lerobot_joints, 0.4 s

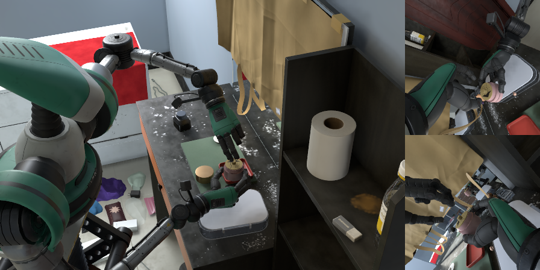R joints 20 0 -56 89 -57 -14 157, 450 249 137, 17 99 1, 99 -17 0, 53, tips 15 13 124, 24 80 125, 6 80 125, -10 43 56, -22 42 51. L joints -31 87 38 124 108 -47 -55, 445 257 214, 36 -1 -93, -27 95 -12, 47, tips 15 -15 124, 24 -78 126, 6 -78 125, -10 -40 66, -21 -39 60. Torso joints 239. Camera 560 -886 1181, -13 77 -62, 99 14 -4
{"right_j1.pos": 20.1, "right_j2.pos": 0.0, "right_j3.pos": -55.8, "right_j4.pos": 88.9, "right_j5.pos": -57.2, "right_j6.pos": -13.9, "right_j7.pos": 157.2, "right_grip.pos": 55, "right_thumb_x.pos": 15.0, "right_thumb_y.pos": 12.7, "right_thumb_z.pos": 124.2, "right_index_x.pos": 23.7, "right_index_y.pos": 80.4, "right_index_z.pos": 125.4, "right_middle_x.pos": 6.0, "right_middle_y.pos": 80.4, "right_middle_z.pos": 125.4, "right_ring_x.pos": -10.2, "right_ring_y.pos": 43.1, "right_ring_z.pos": 55.9, "right_little_x.pos": -21.8, "right_little_y.pos": 41.6, "right_little_z.pos": 50.9, "left_j1.pos": -31.1, "left_j2.pos": 86.5, "left_j3.pos": 38.5, "left_j4.pos": 124.5, "left_j5.pos": 107.6, "left_j6.pos": -47.2, "left_j7.pos": -55.0, "left_grip.pos": 49, "left_thumb_x.pos": 14.9, "left_thumb_y.pos": -15.2, "left_thumb_z.pos": 124.4, "left_index_x.pos": 23.7, "left_index_y.pos": -77.6, "left_index_z.pos": 125.5, "left_middle_x.pos": 6.5, "left_middle_y.pos": -77.5, "left_middle_z.pos": 125.3, "left_ring_x.pos": -10.2, "left_ring_y.pos": -40.0, "left_ring_z.pos": 65.9, "left_little_x.pos": -21.1, "left_little_y.pos": -38.6, "left_little_z.pos": 59.7, "t1.pos": 238.5}

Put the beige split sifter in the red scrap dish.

{"right_j1.pos": 20.1, "right_j2.pos": 0.0, "right_j3.pos": -55.8, "right_j4.pos": 88.9, "right_j5.pos": -57.2, "right_j6.pos": -13.9, "right_j7.pos": 157.2, "right_grip.pos": 39, "right_thumb_x.pos": 18.8, "right_thumb_y.pos": 53.6, "right_thumb_z.pos": 112.2, "right_index_x.pos": 21.5, "right_index_y.pos": 59.0, "right_index_z.pos": 121.0, "right_middle_x.pos": 5.6, "right_middle_y.pos": 62.6, "right_middle_z.pos": 120.1, "right_ring_x.pos": -10.4, "right_ring_y.pos": 43.4, "right_ring_z.pos": 55.8, "right_little_x.pos": -21.4, "right_little_y.pos": 41.6, "right_little_z.pos": 50.8, "left_j1.pos": -32.9, "left_j2.pos": 88.5, "left_j3.pos": 35.1, "left_j4.pos": 123.3, "left_j5.pos": 107.7, "left_j6.pos": -42.2, "left_j7.pos": -57.3, "left_grip.pos": 28, "left_thumb_x.pos": 15.0, "left_thumb_y.pos": -24.7, "left_thumb_z.pos": 124.5, "left_index_x.pos": 23.8, "left_index_y.pos": -65.5, "left_index_z.pos": 125.6, "left_middle_x.pos": 6.5, "left_middle_y.pos": -65.4, "left_middle_z.pos": 125.4, "left_ring_x.pos": -10.3, "left_ring_y.pos": -40.0, "left_ring_z.pos": 65.8, "left_little_x.pos": -20.7, "left_little_y.pos": -38.6, "left_little_z.pos": 59.8, "t1.pos": 238.5}
